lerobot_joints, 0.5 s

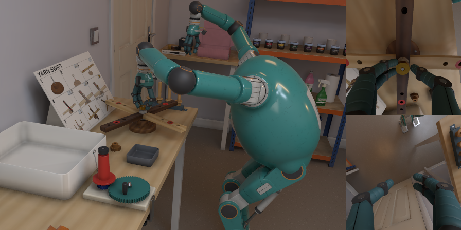R joints 151 96 -89 107 120 -109 -19, 419 -320 237, 1 1 -100, 41 91 1, 42, tips 0 -30 145, 12 29 147, -12 29 147. L joints 119 80 -72 105 -75 97 -153, 503 255 104, 0 1 -100, -90 44 0, 26, tips 0 23 144, 12 -19 146, -12 -20 146. Torso joints 359. Base. Camera 78 1530 617, 21 -90 -38, -97 -25 6
{"right_j1.pos": 151.3, "right_j2.pos": 95.9, "right_j3.pos": -88.9, "right_j4.pos": 107.1, "right_j5.pos": 119.9, "right_j6.pos": -109.0, "right_j7.pos": -19.1, "right_grip.pos": 33, "right_thumb_x.pos": 0.0, "right_thumb_y.pos": -29.8, "right_thumb_z.pos": 145.2, "right_index_x.pos": 11.5, "right_index_y.pos": 28.8, "right_index_z.pos": 146.8, "right_middle_x.pos": -11.5, "right_middle_y.pos": 29.0, "right_middle_z.pos": 146.6, "left_j1.pos": 119.4, "left_j2.pos": 80.4, "left_j3.pos": -72.5, "left_j4.pos": 104.6, "left_j5.pos": -75.2, "left_j6.pos": 96.8, "left_j7.pos": -153.3, "left_grip.pos": 21, "left_thumb_x.pos": 0.0, "left_thumb_y.pos": 23.4, "left_thumb_z.pos": 144.5, "left_index_x.pos": 11.5, "left_index_y.pos": -19.4, "left_index_z.pos": 146.3, "left_middle_x.pos": -11.5, "left_middle_y.pos": -20.4, "left_middle_z.pos": 146.2, "t1.pos": 358.6, "forward.pos": 0.0, "left.pos": 0.0, "turn_left.pos": 0.0}

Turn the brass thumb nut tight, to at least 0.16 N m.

{"right_j1.pos": 151.3, "right_j2.pos": 95.9, "right_j3.pos": -88.9, "right_j4.pos": 107.1, "right_j5.pos": 119.9, "right_j6.pos": -109.0, "right_j7.pos": -19.1, "right_grip.pos": 33, "right_thumb_x.pos": 0.0, "right_thumb_y.pos": -29.5, "right_thumb_z.pos": 145.1, "right_index_x.pos": 11.5, "right_index_y.pos": 28.6, "right_index_z.pos": 146.7, "right_middle_x.pos": -11.5, "right_middle_y.pos": 29.4, "right_middle_z.pos": 146.6, "left_j1.pos": 122.0, "left_j2.pos": 80.3, "left_j3.pos": -75.9, "left_j4.pos": 104.4, "left_j5.pos": -74.2, "left_j6.pos": 95.6, "left_j7.pos": -88.2, "left_grip.pos": 19, "left_thumb_x.pos": 0.0, "left_thumb_y.pos": 21.7, "left_thumb_z.pos": 144.5, "left_index_x.pos": 11.5, "left_index_y.pos": -19.5, "left_index_z.pos": 146.2, "left_middle_x.pos": -11.5, "left_middle_y.pos": -19.6, "left_middle_z.pos": 145.9, "t1.pos": 358.7, "forward.pos": 0.0, "left.pos": 0.0, "turn_left.pos": 0.0}
